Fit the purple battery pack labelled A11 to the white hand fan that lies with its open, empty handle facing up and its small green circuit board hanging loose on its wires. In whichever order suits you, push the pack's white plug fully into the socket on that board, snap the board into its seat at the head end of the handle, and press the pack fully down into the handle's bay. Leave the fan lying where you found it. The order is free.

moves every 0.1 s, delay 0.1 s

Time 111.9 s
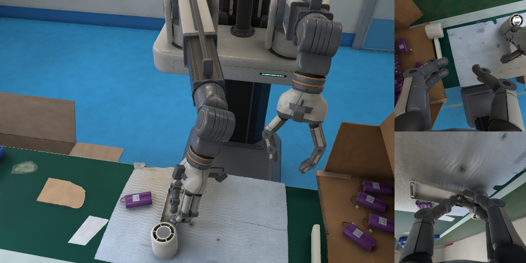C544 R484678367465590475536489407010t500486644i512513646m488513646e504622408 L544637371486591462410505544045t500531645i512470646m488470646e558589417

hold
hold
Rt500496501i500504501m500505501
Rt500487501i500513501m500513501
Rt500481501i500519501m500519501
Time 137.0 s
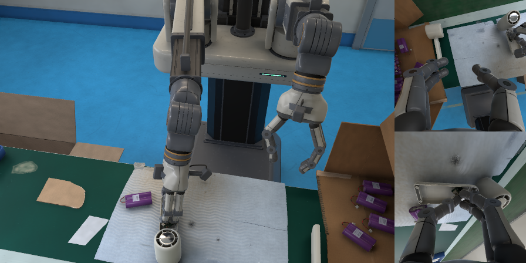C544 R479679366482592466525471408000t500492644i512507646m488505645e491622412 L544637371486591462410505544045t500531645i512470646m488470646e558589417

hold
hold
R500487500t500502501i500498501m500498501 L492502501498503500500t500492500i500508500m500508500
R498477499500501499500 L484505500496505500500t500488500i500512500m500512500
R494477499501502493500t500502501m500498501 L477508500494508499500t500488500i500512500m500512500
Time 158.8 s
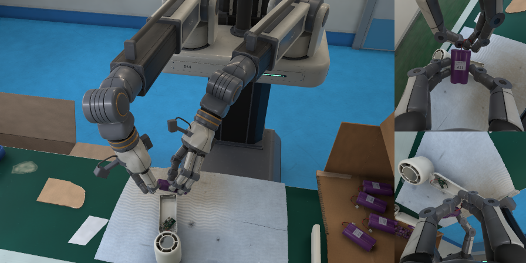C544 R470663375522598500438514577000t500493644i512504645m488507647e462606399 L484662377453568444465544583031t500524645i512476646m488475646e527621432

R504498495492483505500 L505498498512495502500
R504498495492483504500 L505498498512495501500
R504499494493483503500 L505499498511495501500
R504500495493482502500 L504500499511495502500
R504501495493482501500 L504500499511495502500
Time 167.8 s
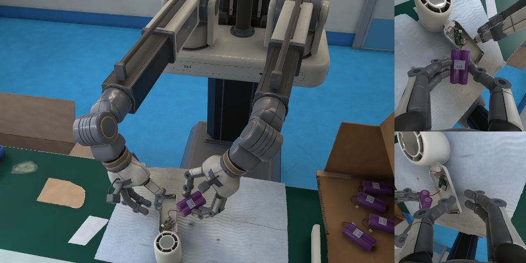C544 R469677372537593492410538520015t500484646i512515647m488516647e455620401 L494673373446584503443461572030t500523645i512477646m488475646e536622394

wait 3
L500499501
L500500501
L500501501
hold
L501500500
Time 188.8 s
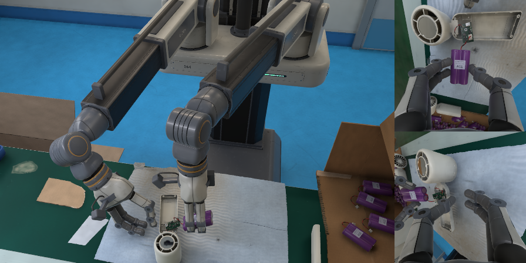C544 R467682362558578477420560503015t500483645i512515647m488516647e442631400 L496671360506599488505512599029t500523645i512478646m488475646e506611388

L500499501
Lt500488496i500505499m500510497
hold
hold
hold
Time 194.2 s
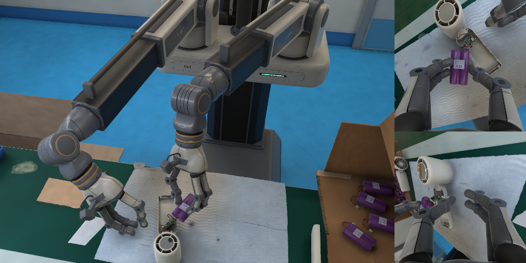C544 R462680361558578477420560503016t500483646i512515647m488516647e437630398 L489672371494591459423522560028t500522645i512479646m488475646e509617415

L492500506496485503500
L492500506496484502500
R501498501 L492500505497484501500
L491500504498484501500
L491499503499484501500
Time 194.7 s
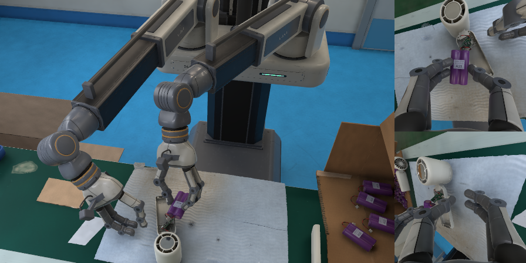C544 R461680361558578477420560503016t500483646i512515647m488516647e437630398 L485673373502588453410522537028t500522645i512479646m488475646e501619420

L490498502500485500500
L490498501500485500500
L490499501500484500500
L491499500500485500500
L491499500500487500500
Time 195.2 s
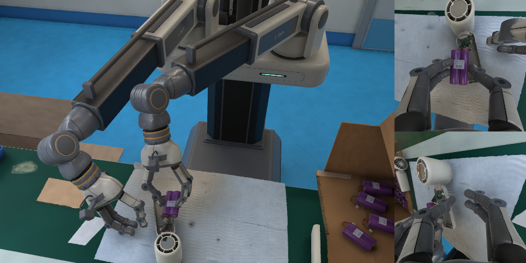C544 R461680361558578477420560503016t500483646i512515647m488516647e437630398 L480673374516588455403521507028t500522645i512479646m488475646e489620419

L493499500500490500500
L495499499500493500500
hold
L500498501500499500500
hold
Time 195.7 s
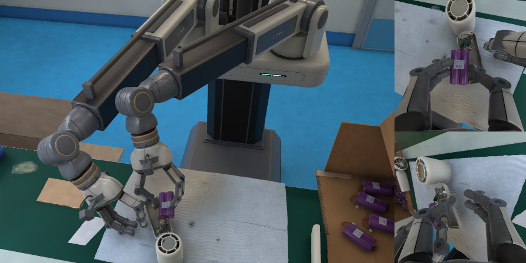C544 R461680361558578477420560503016t500483646i512515647m488516647e437630398 L477674373522588458403521493028t500522645i512479646m488475646e482620416

hold
hold
L500498500
hold
hold
hold
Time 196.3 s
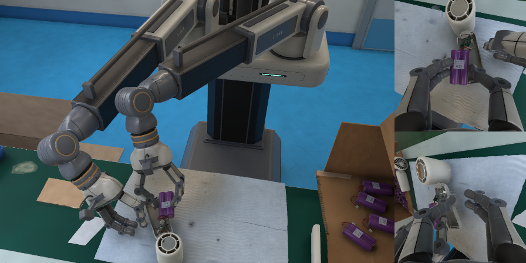C544 R461680361558578477420560503016t500483646i512515647m488516647e437630398 L477674373522588458403521493028t500522645i512479646m488475646e482620416

hold
R503502501 L502498501500503500500
R505506502 L504497501499506500500
R506506503 L505497501499509499500
R505504503 L506497501499511499500
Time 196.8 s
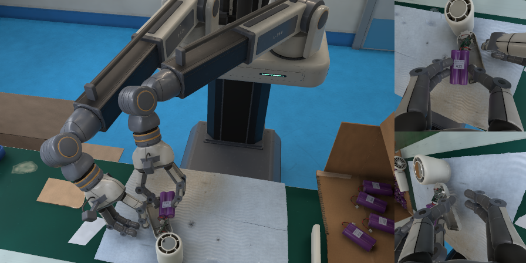C544 R463682361558578477420560503016t500483646i512515647m488516647e438631398 L478673373520588456402522499028t500522645i512479646m488475646e483620417

R504502503 L508496500499515499500
R504500503 L510496500499517500500
R503499503 L511496500499518500500
R503499503 L511496499499518500500
R503499503 L512496498500519500500
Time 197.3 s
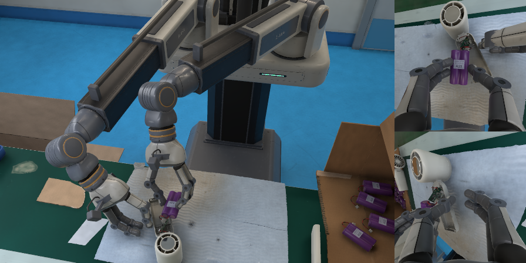C544 R464683362558578477420560503015t500483646i512515647m488516647e439632400 L482672373508587451406523526028t500522645i512479646m488475646e493619420

R504498503 L511496497500519500500
R503498503 L511496496501518500500
R503498502 L510496496501518500500
R503498502 L510496496501518500500
R504498503 L510496495501519499500
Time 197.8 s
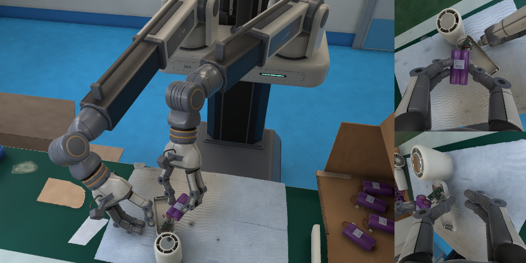C544 R466683363558578477420560503015t500483646i512515647m488516647e440632401 L487671370491588452421523556028t500522645i512479646m488475646e507618419

R503498503 L509496494501519499500
R503499503 L509496494501518499500
R503499503 L509496494500518499500i500505498m500514495
R504498503 L508497493500519499500
R504498502 L508497493501519499500
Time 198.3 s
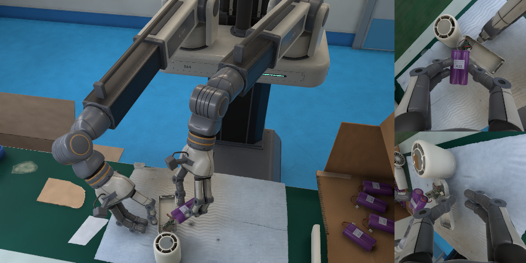C544 R467683365558578477420560503015t500483646i512515647m488516647e442632402 L491670367478589459445523580028t500522645i512479646m488475646e517617414

R503498502 L507497493501518498500
R503499502 L507497493501518498500
R503498503 L506497492500519499500
R503498502 L506497492500519499500
R503498502 L506497492500518498500
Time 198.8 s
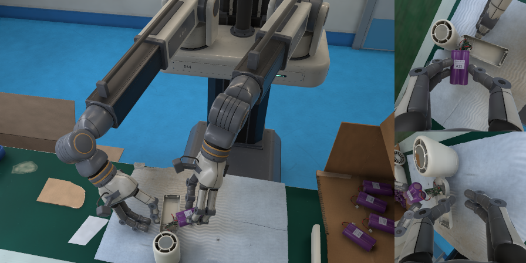C544 R469683365558578477420560503015t500483646i512515647m488516647e443632403 L494670363468590470476523594028t500522645i512479646m488475646e524616404

R504499502 L504497492500518498500
R504499502 L504498491500518498500
R503498502 L503498492500518498500
R503498502 L503497493500517498500
R503498502 L502497493500515498500
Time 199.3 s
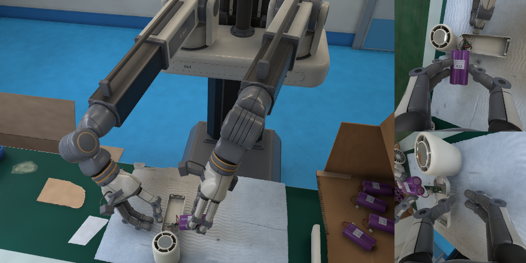C544 R470683366558578477420560503015t500483646i512515647m488516647e445632403 L495669358464591481508523597028t500522645i512479646m488475646e528615393

R503499502 L501498494500513498500
L501498496500510498500
L501498497499507499500
R501498501 L501498499499504500500
hold
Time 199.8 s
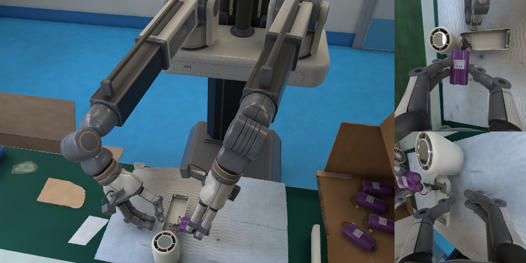C544 R471683366558578477420560503015t500483646i512515647m488516647e445632404 L496669356463592488527523593028t500522645i512479646m488475646e528614386

hold
hold
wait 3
R496494502t500492500i500508500m500507500 L501499499
R492488503500500501500t500484500i500516500m500516500 L502501497
R494484503499501504500t500483500i500517500m500517500 L503502497
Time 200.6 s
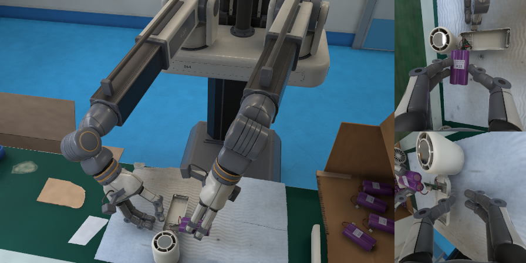C544 R471682366558578477420560503018t500482646i512517647m488517647e445631404 L496669355463592488528523593028t500522645i512479646m488475646e528614386

R499482503498503507500m500513500 L503502497
R504481503497504509500 L502501498500501500500
R507483503497504510500 L501501498
R511486504497504510500 L501502498500501500500
R513490505497504510500 L501502499500501500500
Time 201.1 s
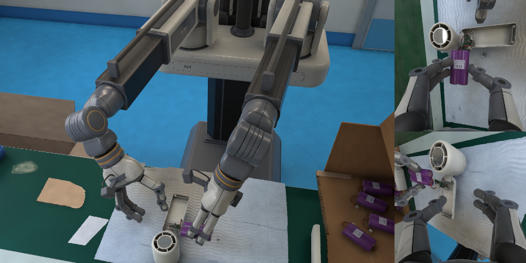C544 R470674367546584472413549505051t500465646i512533647m488534647e451622409 L497671354463592489529523593028t500522645i512479646m488475646e529615384

R514492504497503510500 L501501499
R514493503497503509500 L501501500500501500500
R514495502497503508500 L501501500
R514497501498503507500 L500501501
R514500499498502506500 L500501500
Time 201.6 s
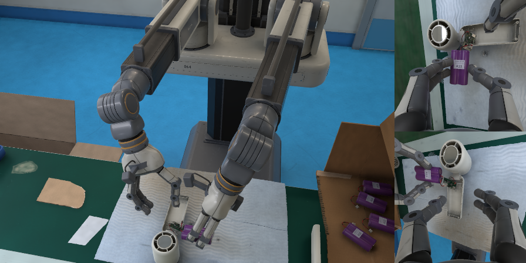C544 R476671369531589466407536508052t500465646i512533647m488534647e465617415 L497673353463592489530523593028t500522645i512479646m488475646e529617382

R514501497498502505500 L500501500500501500500
R512502497499502504500
R509501498499501504500 L500500501
R505500499
hold
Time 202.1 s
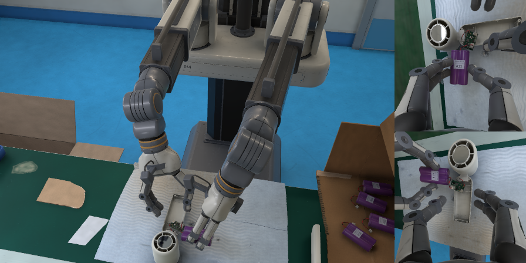C544 R482672367520590462404526511052t500465646i512533647m488534647e475617415 L497674353463592490531523592028t500522645i512479646m488475646e529618382

hold
hold
hold
hold
hold
R501505498500501500500t500498500i500502500m500502500
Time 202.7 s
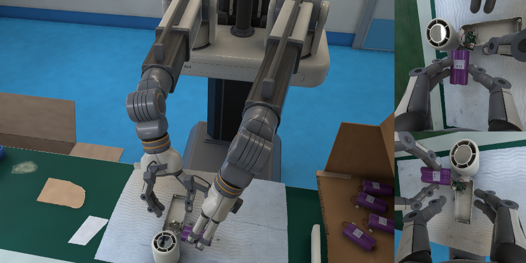C544 R483672367519591462404525511052t500465646i512533647m488534647e476617415 L497674353463592490531523592028t500522645i512479646m488475646e529618382

R502512495
R502514493
R500512493 L501498501
R499509493
R499505495
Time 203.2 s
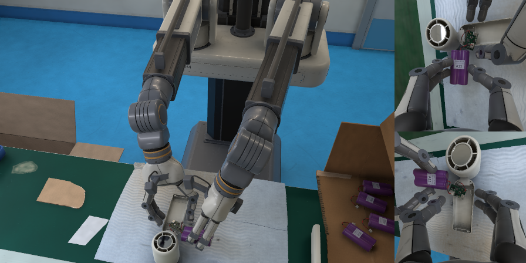C544 R483678364519591462404525512055t500463646i512535647m488535647e476622412 L497674353463592490531523592028t500522645i512479646m488475646e529618382

R500502498
hold
hold
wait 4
R499498501t500506500i500495500m500495500
R498498501
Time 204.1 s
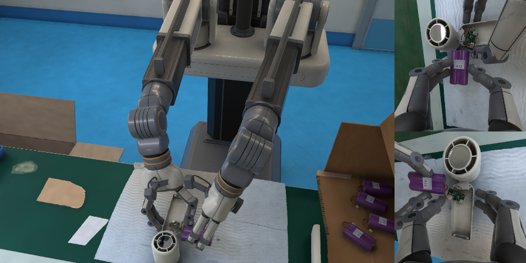C544 R483680362519591462404525512055t500463646i512535647m488536647e476623411 L497674353463592490531523592028t500522645i512479646m488475646e529618382

R498498501i500495500m500495500
R498498501t500503499i500497499
Ri500498500m500498500
R500498501
hold
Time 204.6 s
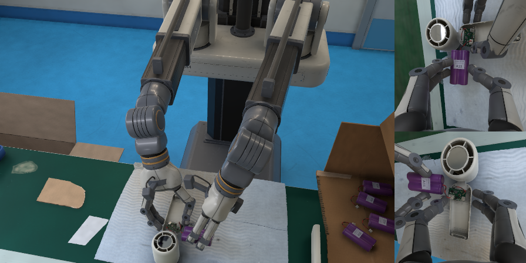C544 R482679363519591462404525512044t500470645i512530647m488531647e475623411 L497674353463592490531523592028t500522645i512479646m488475646e529618382

hold
hold
hold
hold
R499496506500500499500t500508501i500491500m500491500
R498495511500500498500t500511501i500487500m500488500 L500498501
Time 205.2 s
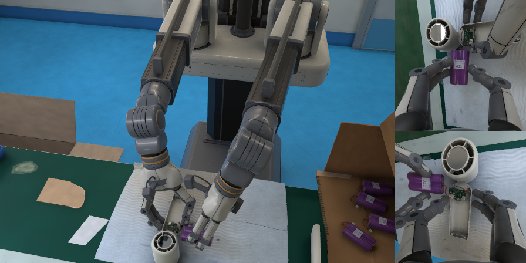C544 R482679363519591462404525512043t500470645i512530647m488530647e475623411 L497674353463592490531523592028t500522645i512479646m488475646e529618382

R496494510501499495500t500512500i500487500m500487500 L499498502499499499500
R495495506503498492500t500503499i500497499m500497499 L499498503499497498500
R493496502503497490500t500506498i500495498m500495498 L499497504499495498500
R493498500503497489500t500502500i500498500m500499500 L499497504500494497500
R493499499504497489500t500505499i500495499m500496499 L498497505500493497500
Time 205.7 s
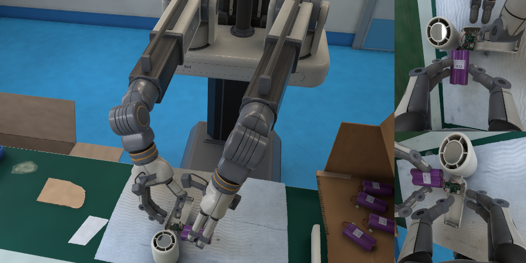C544 R480677366530589465407535511020t500481645i512518646m488518646e468622412 L497674353465593487528523593028t500522645i512479646m488475646e528617384

R494499497504497490500m500497500 L497497505499492497500
R495500496503498491500t500501500i500499500m500498500 L498497505499493497500
R497500496503498492500t500501500i500499500 L499497505499494497500
R498500497502498493500t500499501i500501501m500500501 L499497504499495497500
R499499498501499495500t500501500i500499500m500499500 L498497504500495498500
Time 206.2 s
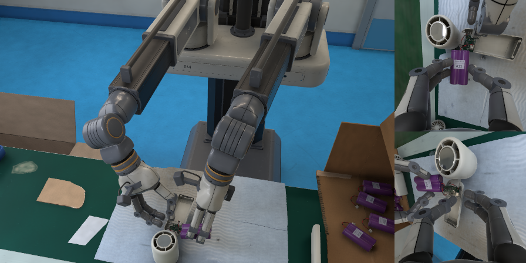C544 R478678364548584473415551509013t500485645i512514646m488515646e457625406 L496673356473595482516523596028t500522645i512479646m488475646e524616389

R500500499501499497500t500499500i500501500m500501500 L499498503500497498500
Rt500499500m500499500 L500498502500498499500
R500499500500500500500m500500501
hold
hold
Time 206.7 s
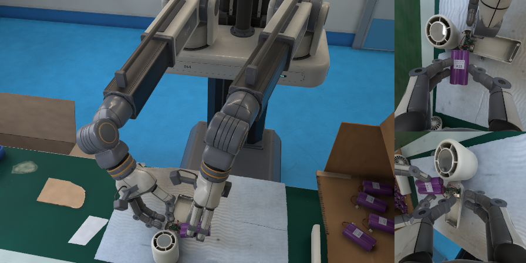C544 R477678364551582474417555509014t500484645i512515646m488515647e454626403 L495673356476595481513522597028t500522645i512479646m488475646e522616390

hold
hold
Rm500500499
hold
hold
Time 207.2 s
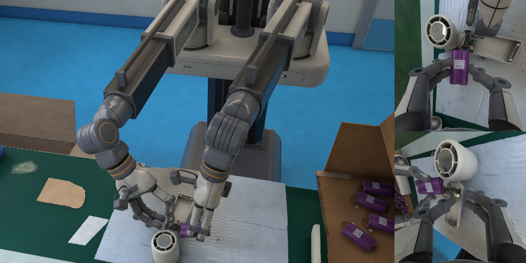C544 R477678364551582474417555509014t500484645i512515646m488515647e454626404 L495673356476595481513522597028t500522645i512479646m488475646e522616390

hold
R501498505499501502500t500491500i500509500m500510500 L501499500
R503498508498503505500t500486500i500513500m500514500 L501499499500501501500
R506498510497504507500 L501499499500502501500
R509498509496505508500t500493500 L501499499500503501500
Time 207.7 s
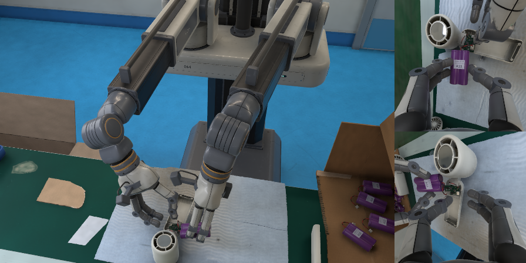C544 R478678365548583472415552510027t500477645i512521646m488521646e456625406 L496673356475595481513522597028t500522645i512479646m488475646e522616390

R510499506496506508500 L501499498500503502500
R510499503496506509500 L502499498500503502500
R509499501496505509500 L502499498500502501500
R508500500496505508500 L501498499500502501500
R506501498497505506500
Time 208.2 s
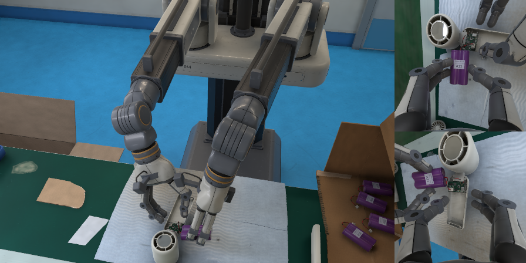C544 R482678367531587463409539515041t500470645i512528646m488529646e469624415 L496674355472595483517523596028t500522645i512479646m488475646e524616388

R504501498498503505500
R502500498
hold
R501499500
hold
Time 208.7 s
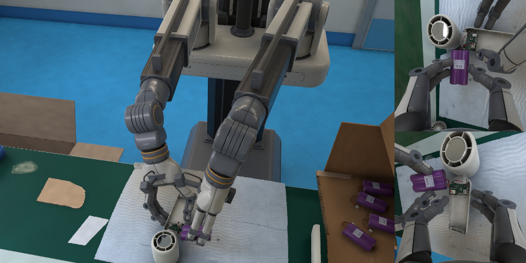C544 R483679366523588459407533518041t500470645i512528646m488529646e474624416 L496673354472594483518523596028t500522645i512479646m488475646e524616387

hold
hold
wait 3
R499499498
R499500496
R498500496
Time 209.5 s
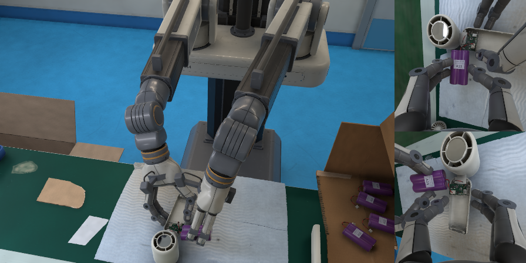C544 R483679365523588459407533518041t500470645i512528646m488529646e474624415 L496673354472594483518523596028t500522645i512479646m488475646e524616387

R499500497
R499499499
hold
hold
hold
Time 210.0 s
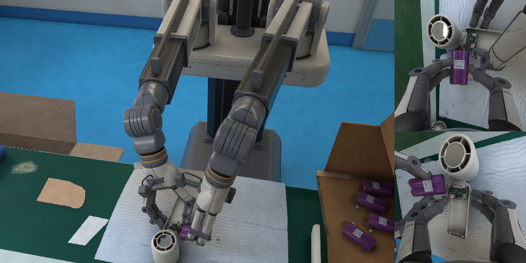C544 R483680364523588459407533518041t500470645i512528646m488529646e473625414 L496673354472594483518523596028t500522645i512479646m488475646e524616387

hold
R500498500t500504500i500498500m500497500
Ri500497500
Rt500502500
Ri500499500m500499500
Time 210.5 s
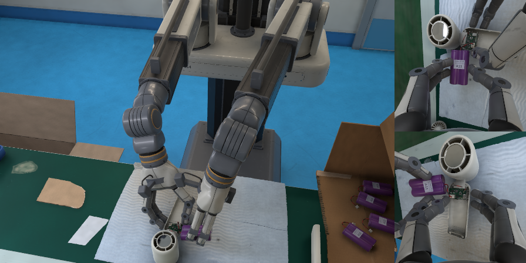C544 R483680363523588459407533518037t500473645i512527646m488527646e473625414 L496673354472594483518523596028t500522645i512479646m488475646e524616387

Rt500503500i500498500m500498500
hold
R500499501t500504499i500497499m500497499
Rt500504499i500496499m500496499
hold
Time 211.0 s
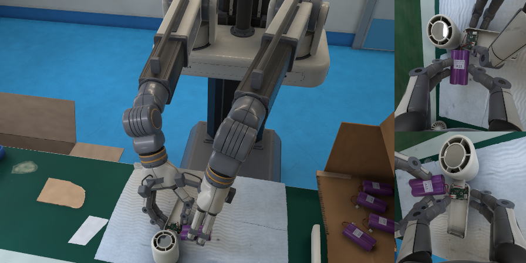C544 R483680364523588459407533518034t500475645i512526646m488526646e473625414 L496673354472594483518523596028t500522645i512479646m488475646e524616387

hold
Ri500497500
hold
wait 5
L500500501
L500501501
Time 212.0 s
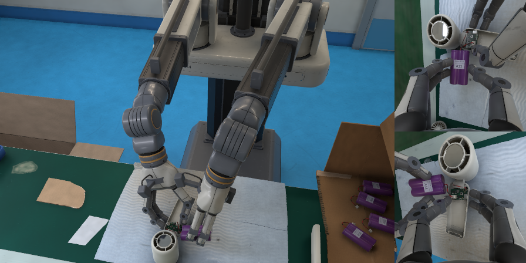C544 R483680364523588459407533518031t500476645i512524646m488524646e473625414 L496673354472594483518523596028t500522645i512479646m488475646e524616387

hold
L501499501
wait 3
Rt500501500i500499500m500499500
Rt500499500i500501500m500501500
Rt500498500i500502500m500502500
Rt500497500i500503500m500503500
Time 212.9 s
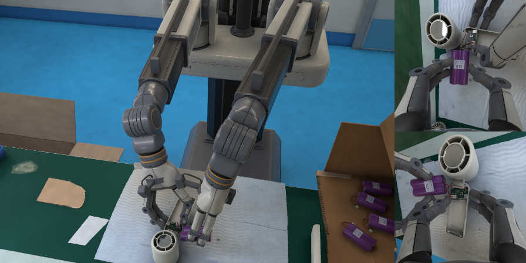C544 R483680364523588459407533518033t500475645i512525646m488524646e473625414 L496674354472594483518523596028t500522645i512479646m488475646e524617387

Rt500498500m500502500
hold
hold
R500498501
R500496501
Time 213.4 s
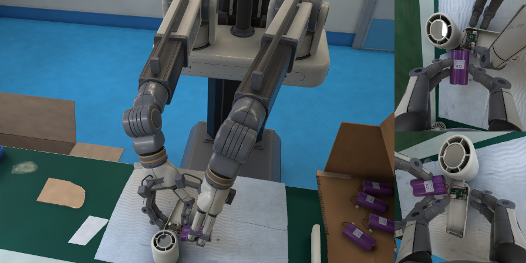C544 R483680364523588459407533518037t500473645i512527646m488526646e473625414 L496674354472594483518523596028t500522645i512479646m488475646e524617387

R500494501
R500492501t500499500
R500492501m500501500
R500494501
Rt500499500
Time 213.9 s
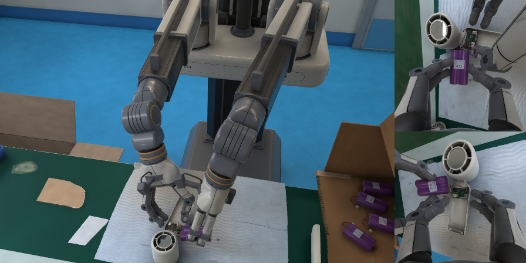C544 R482677364523588459407533518038t500472645i512527646m488527646e473623414 L496674354472594483518523596028t500522645i512479646m488475646e524617387

hold
hold
R497499500502500499500t500504500i500496500m500496500
R494499500504500497500
R493498500504500496500i500496500
R493498501504500497500t500506499i500495499m500495499
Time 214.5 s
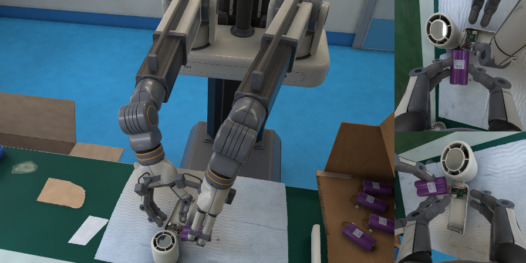C544 R481677363525589461408534519034t500474645i512525646m488525646e471622412 L496674354472594483518523596028t500522645i512479646m488475646e524617387

R494498501504499498500t500501500i500499500m500499500
R496498500503499498500t500508498i500494499m500494499
Rt500499501i500501501m500501501
Rt500498501
R500499501
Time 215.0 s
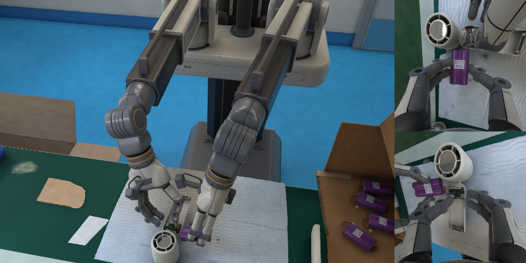C544 R479677363529590466409537520024t500480644i512520646m488520646e467621409 L496674354472594483518523596028t500522645i512479646m488475646e524617387

hold
Ri500501500
hold
hold
R499500501
R497502501
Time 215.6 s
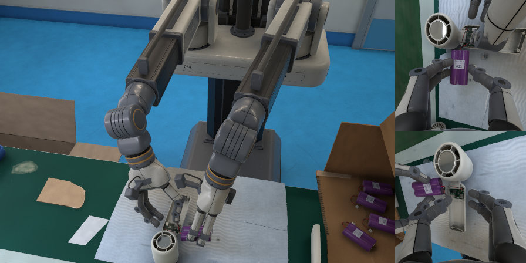C544 R479677364529590466409537520030t500476645i512523647m488523647e467622409 L496674354472594483518523596028t500522645i512479646m488475646e524617387

R497504501
R498504501 L500498501499501500500
R500504502t500501500 L501499503496501501500
R501503503 L501500505493500502500
R501502503 L502501507491500502500
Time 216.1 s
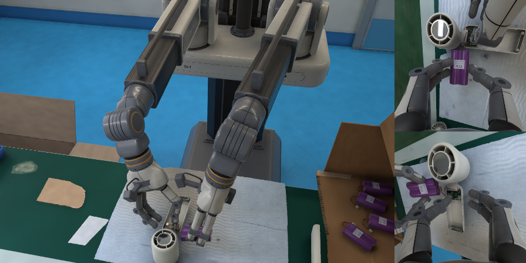C544 R478679364530589466410537520031t500475646i512523647m488523647e466623409 L496674354471594482519524595028t500522645i512479646m488475646e525617389

R501502504 L502500507490500502500
R501502504 L501500507490500502500
R501502503 L501500507491500502500
R501503502
R501504501 L501499502498500501500
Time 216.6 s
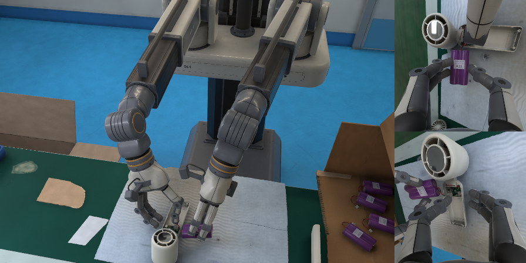C544 R478681365529589466410538520030t500476646i512523647m488523647e466625410 L497675357467588466517541590028t500522645i512479646m488475646e528621400

R500504501
R500504501
R500505500t500502499 L500499500
R500505500t500503499 L500500500
Rt500505499
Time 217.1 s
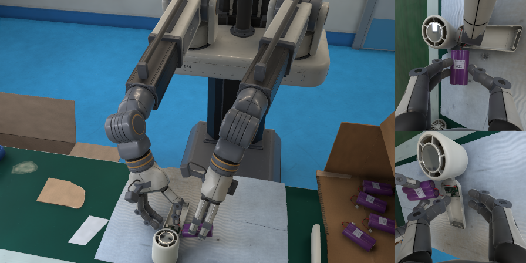C544 R478682365530589466410538520032t500473646i512523647m488523647e466626410 L497675358467587465517543589028t500522645i512479646m488475646e528622401

hold
Rt500506500
hold
Rt500507500
Rt500507499
Rt500507499
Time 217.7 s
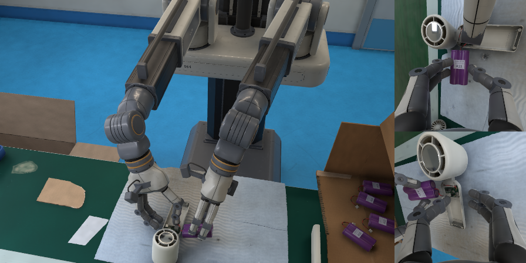C544 R478682365530589466410539520032t500474646i512523647m488523647e466626410 L497676358467587465517542589028t500522645i512479646m488475646e528622401

Rt500508499
hold
hold
Rt500508498
hold
